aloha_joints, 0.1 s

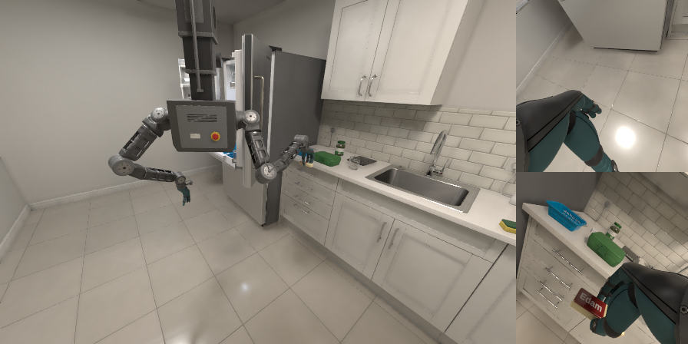R joints -39 10 72 129 40 -73 5, 161 -657 1005, 5 -8 -100, 64 -76 10, 28, tips 15 21 124, 21 63 126, 4 64 125, -12 64 121. L joints -40 39 -28 117 -7 -53 51, 147 223 690, -35 0 -94, -94 0 35, 96, tips 15 12 123, 21 -106 124, 4 -106 125, -13 -107 122. Torso joints 514. Base. Camera -1087 -217 1472, 92 -7 -40, -6 -100 3
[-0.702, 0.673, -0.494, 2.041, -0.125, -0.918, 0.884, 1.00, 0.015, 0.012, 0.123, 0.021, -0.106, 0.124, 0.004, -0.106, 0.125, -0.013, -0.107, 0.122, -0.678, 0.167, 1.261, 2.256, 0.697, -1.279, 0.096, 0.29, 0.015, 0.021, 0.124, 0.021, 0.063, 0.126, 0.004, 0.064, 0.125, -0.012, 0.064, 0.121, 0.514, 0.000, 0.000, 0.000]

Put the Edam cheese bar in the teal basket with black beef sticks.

[-0.702, 0.669, -0.496, 2.040, -0.129, -0.919, 0.885, 1.00, 0.015, 0.012, 0.123, 0.021, -0.106, 0.124, 0.004, -0.106, 0.125, -0.013, -0.107, 0.122, -0.679, 0.170, 1.265, 2.253, 0.700, -1.280, 0.094, 0.14, 0.014, 0.035, 0.121, 0.020, 0.055, 0.124, 0.004, 0.061, 0.124, -0.012, 0.062, 0.121, 0.514, 0.006, 0.003, -0.003]
